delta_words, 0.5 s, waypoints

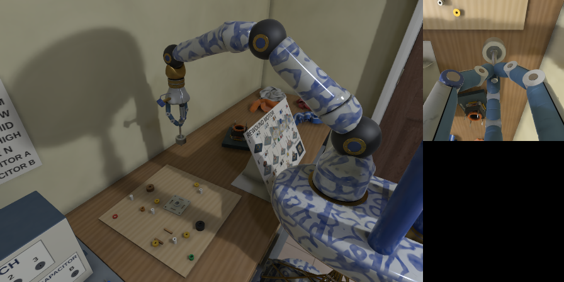R -128 424 816, -1 100 1, -48 -1 88, 2, tips 0 -7 146, 7 4 146, -10 6 146. Base. Camera 681, 0 53 85, 100 0 0

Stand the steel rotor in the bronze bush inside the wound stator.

R right 136 up 1 away 137 tipaway 0 open 2t500513492i481493488m520490487 B500500500
